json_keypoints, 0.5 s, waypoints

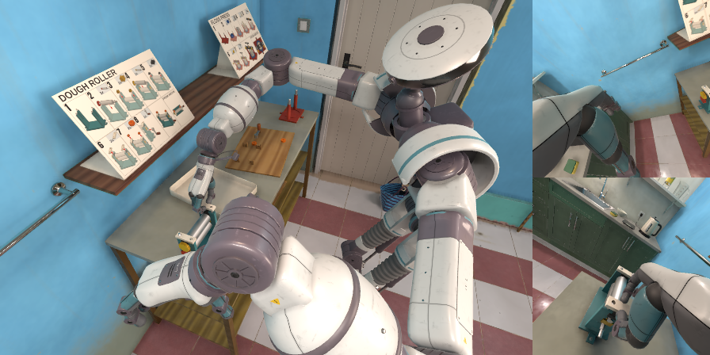R 752 38 974, 1 5 -100, 41 91 5, 7, tips 25 38 133, 27 74 136, 9 55 79. L 657 565 1295, 0 0 -100, -100 0 0, 119, tips 21 14 152, 30 -130 154, 6 -130 154. Base. Camera 516 785 1796, 1 -75 -67, -100 -1 0
{"right": {"points": [750.2, 32.2, 1094.2, 746.4, 25.7, 973.7, 757.5, 50.0, 975.0], "thumb": [24.7, 37.7, 133.4], "index": [27.2, 74.2, 135.6], "middle": [8.8, 55.4, 78.7]}, "left": {"points": [656.7, 564.7, 1414.7, 587.1, 564.7, 1294.8, 726.1, 564.8, 1294.7], "thumb": [21.4, 13.5, 151.9], "index": [29.9, -129.6, 153.6], "middle": [5.8, -130.1, 154.5]}, "base": [0.0, 0.0, 0.000]}

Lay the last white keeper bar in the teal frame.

{"right": {"points": [750.0, 32.2, 1082.2, 747.7, 28.6, 961.9, 755.9, 46.8, 962.9], "thumb": [25.9, 45.8, 130.9], "index": [28.6, 65.5, 131.5], "middle": [8.8, 55.4, 78.6]}, "left": {"points": [656.5, 565.1, 1414.9, 586.9, 564.8, 1295.0, 725.9, 564.9, 1294.9]}, "base": [0.0, -0.1, 0.000]}
